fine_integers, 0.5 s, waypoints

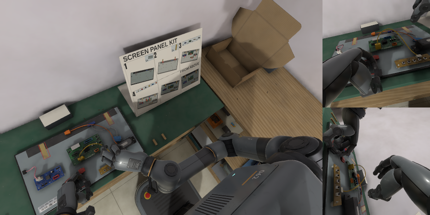R 409 189 111, 76 13 -63, 34 75 57, 42, tips 16 18 124, 26 76 124, 6 76 125, -13 41 66. L 366 327 12, 1 -43 -90, -98 -17 6, 8, tips 17 -28 108, 25 -62 109, 6 -44 68, -13 -40 60. Base. Camera 280 196 733, 27 -38 -89, -54 -82 18
40861,18870,11131,7438,21873,5214,4186,1637,1775,12387,2622,7625,12449,560,7595,12488,-1316,4073,6627,36591,32676,1173,21353,-17789,4195,838,1741,-2804,10755,2531,-6183,10857,560,-4401,6810,-1325,-4027,5988,0,0,0

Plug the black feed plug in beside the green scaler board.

40872,18867,11111,7437,21876,5211,4135,1640,1775,12391,2608,7572,12527,560,7552,12475,-1337,4083,6578,36622,32613,2443,21345,-17790,4187,0,1810,-3325,10548,2531,-5685,10668,560,-4401,6510,-1325,-4127,5788,5,0,-2
